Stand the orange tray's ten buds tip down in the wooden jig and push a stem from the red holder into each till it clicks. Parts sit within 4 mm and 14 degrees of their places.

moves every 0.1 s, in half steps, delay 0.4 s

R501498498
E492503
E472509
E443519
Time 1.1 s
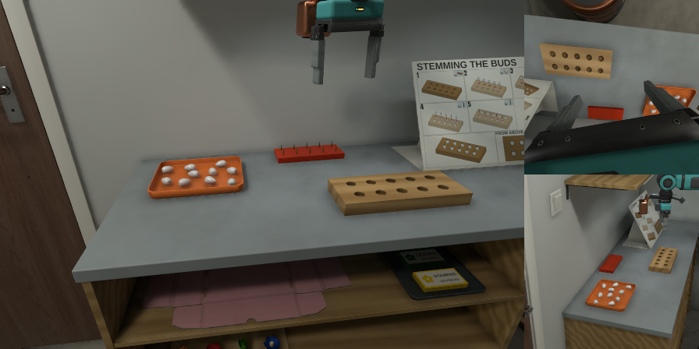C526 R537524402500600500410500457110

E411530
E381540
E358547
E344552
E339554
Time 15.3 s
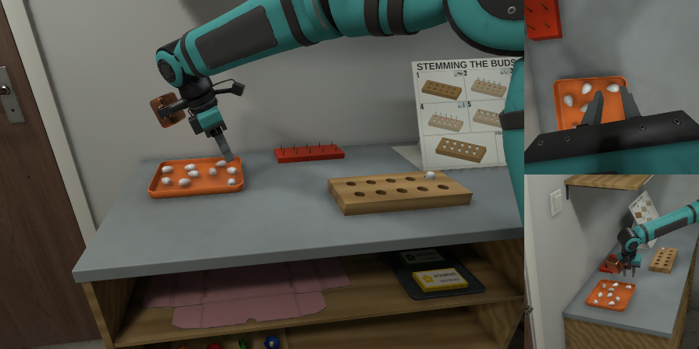C526 R470571423537592514535500406031

R452526501506488493500
R483516501
hold
hold
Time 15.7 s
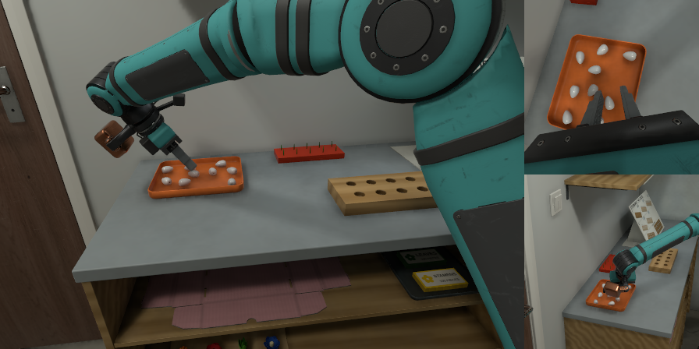C526 R448577423547582532556500417031

R503496499
hold
hold
hold
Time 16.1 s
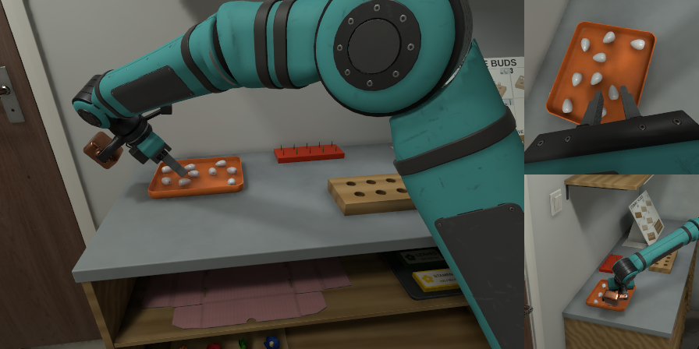C526 R446579424547582533558500418031

hold
R504496501
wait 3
R503502499
R503506499
R504518499500502500500
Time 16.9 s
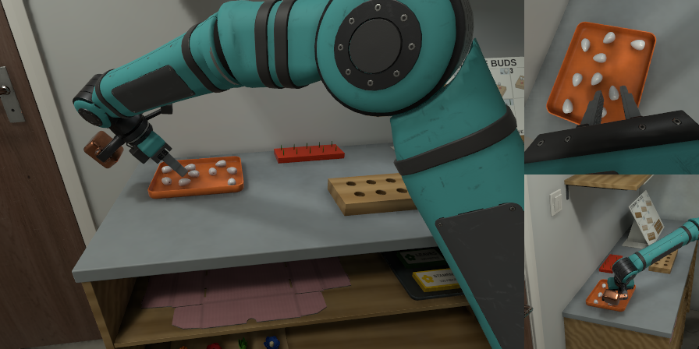C526 R446579424547582533557500418031

R504526499
R504532499
R502530499
R502524499
R502516499
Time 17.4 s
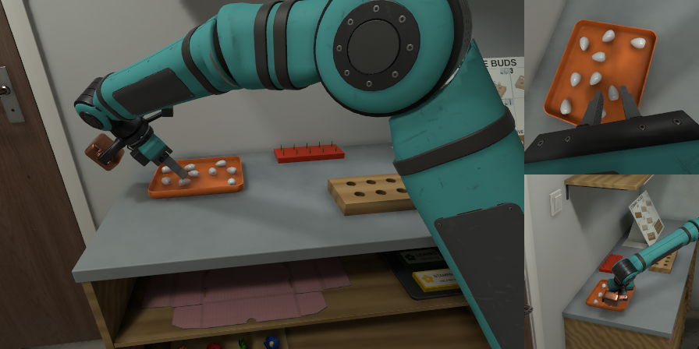C526 R446582424547582533557500418031

hold
hold
hold
R500498500500500500483
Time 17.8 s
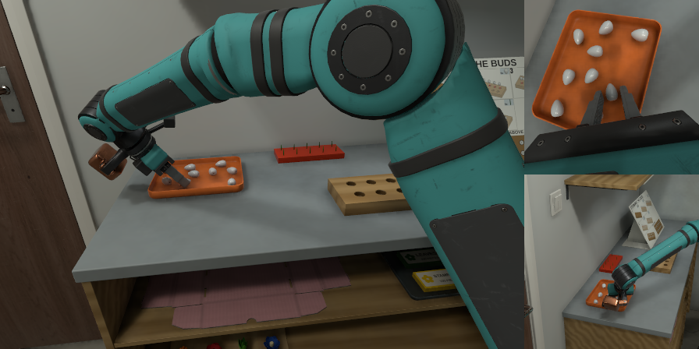C526 R446587424547582533557500418031

hold
hold
R502498499
hold
hold
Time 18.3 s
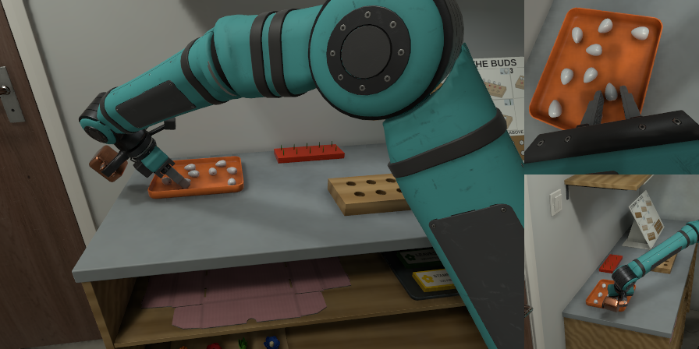C526 R446588424547582533557500418025

R502486499
R507472498499502502500
R524452497499506504500
R549442496495510509500
R585440495491522518500
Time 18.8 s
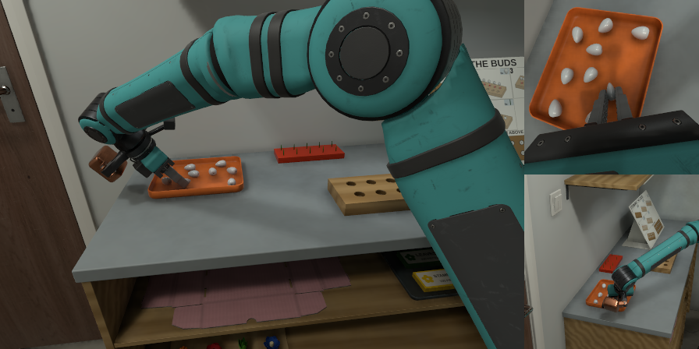C526 R446588424548582533557500418015

R616446493485536527500
R637454492484546537500
R642462489483550542500
R644470487486552544500
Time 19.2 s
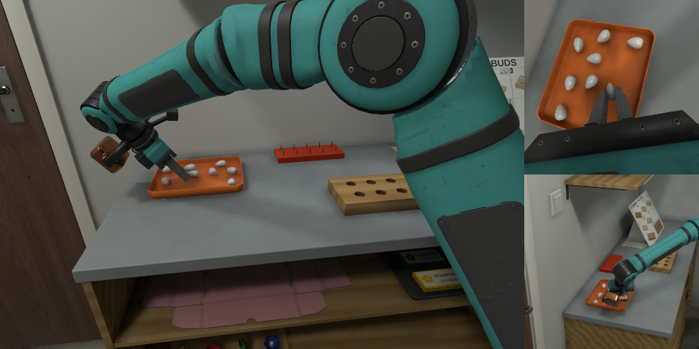C526 R450582424547583530554500416015

R644474489491554546500
R645478491495556548500
R646480490500556549500
R647482489502556549500
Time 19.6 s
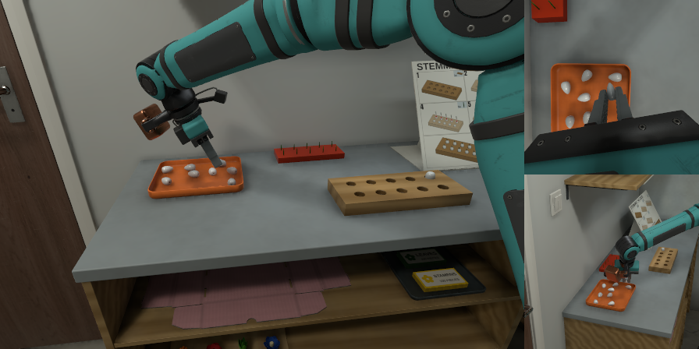C526 R475573422531595509527501404015

R647486488507556548500
R646488489511556547500
R646490488518556545500
R644492489521556544500
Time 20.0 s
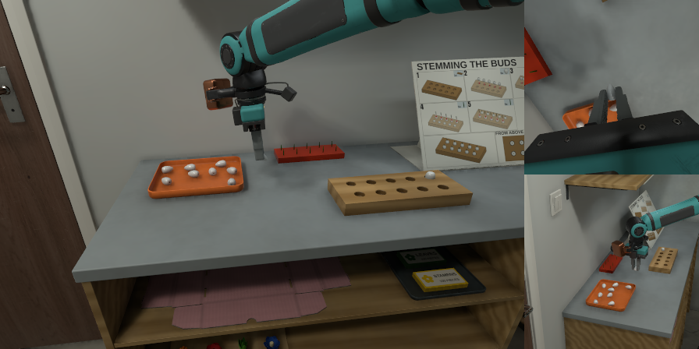C526 R502570420502600501492501400015

R645494488525556541500
R644498489529554539500
R646502489531554534500
R646506488533554530500
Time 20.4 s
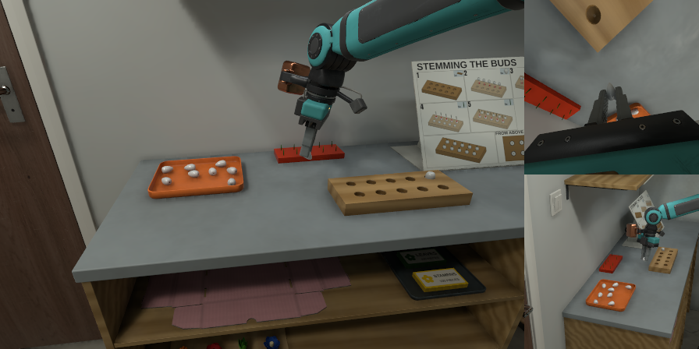C526 R525568419477597510461500408015

R643510489535552526500
R635516490535548521500
R622522491529540516500
R587528493521526508500
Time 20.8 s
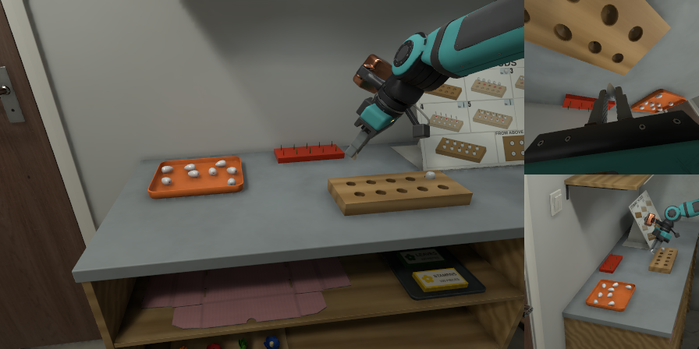C526 R551568417460584536432499427015

R554528497
R523518499504504498500
hold
hold
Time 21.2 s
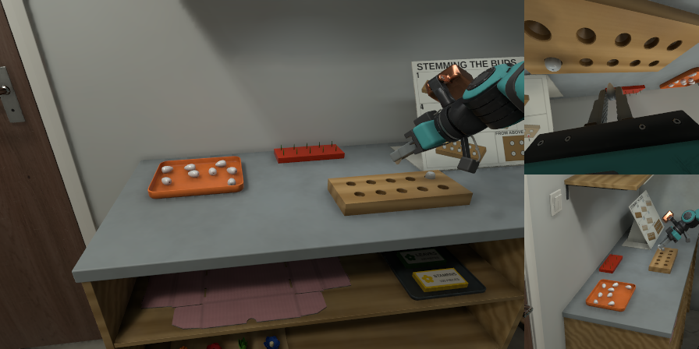C526 R578571415464566566412499453015

hold
hold
hold
hold
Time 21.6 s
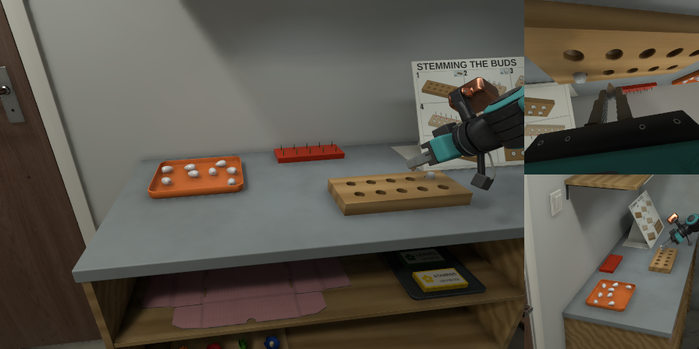C526 R583574415466564569410500455015

R498500499
hold
hold
R500498497
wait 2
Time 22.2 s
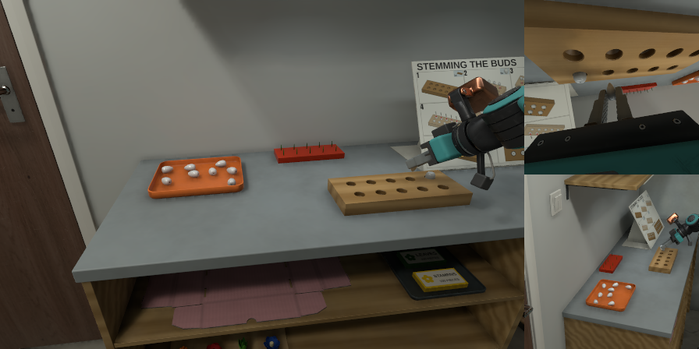C526 R583574415466564569410500455015

R501500498
R501506498
R501514498
R500520497
R500524497
R500524497
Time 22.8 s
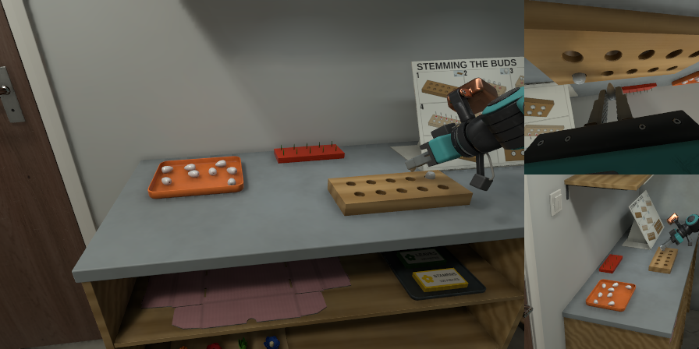C526 R583575415466564569411500455015

R500520500
R500512500500500500513
hold
R501500498
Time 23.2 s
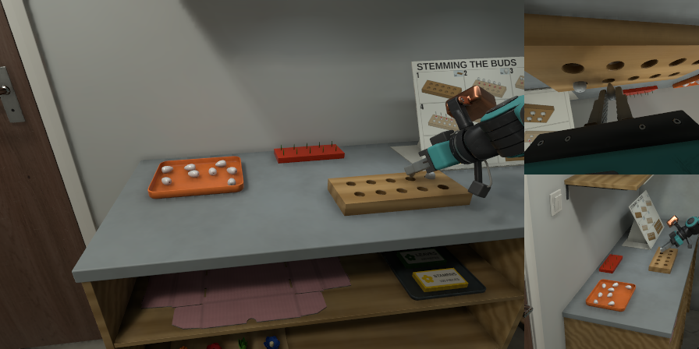C526 R583579415466564569410500455015

hold
hold
hold
R500486497
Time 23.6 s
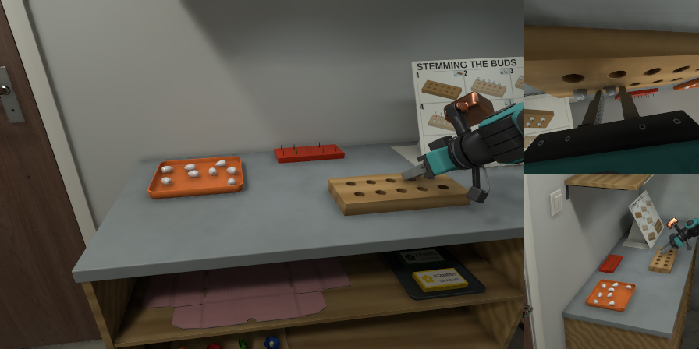C526 R583581415466564569411500455028

R496472499
R479456503496492499500
R457448508491480495503
R429450512484460488500
R409458516478442482500
